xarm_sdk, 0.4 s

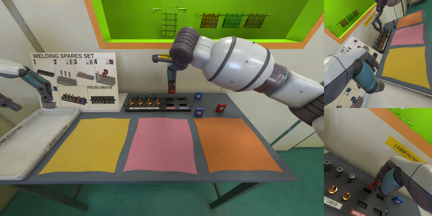R 806 -50 113, 8 0 -100, 100 0 8, 9, tips 22 42 153, 30 71 154, 6 71 154. L 567 448 182, 0 0 -100, -66 75 0, 50, tips 21 -23 153, 30 -93 155, 5 -93 154. Base. Head 0 40. Camera 274 1 400, 77 0 -64, 0 -100 0
right.set_servo_cartesian([806.2, -50.1, 113.5, 175.2, -0.2, 89.9])
right.set_gripper_position(65)
right.move_thumb(21.7, 41.7, 152.6)
right.move_index(29.5, 71.1, 154.3)
right.move_middle(6.0, 71.5, 154.2)
left.set_servo_cartesian([566.8, 447.6, 181.5, 179.8, -0.1, -138.6])
left.set_gripper_position(356)
left.move_thumb(21.2, -22.7, 153.3)
left.move_index(29.9, -92.9, 155.0)
left.move_middle(5.4, -93.0, 154.3)
base.move(0.0, 0.0, 0.0)
head.move(0.1, 40.1)

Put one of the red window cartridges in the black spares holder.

right.set_servo_cartesian([805.7, -40.7, 78.9, 175.1, -0.3, 90.0])
right.set_gripper_position(0)
right.move_thumb(22.4, 53.3, 149.1)
right.move_index(29.9, 63.7, 152.3)
right.move_middle(6.3, 67.2, 152.3)
left.set_servo_cartesian([567.0, 446.8, 181.9, 179.9, -0.1, -138.6])
left.set_gripper_position(357)
left.move_thumb(21.4, -22.8, 153.3)
base.move(-0.1, 0.0, 0.0)
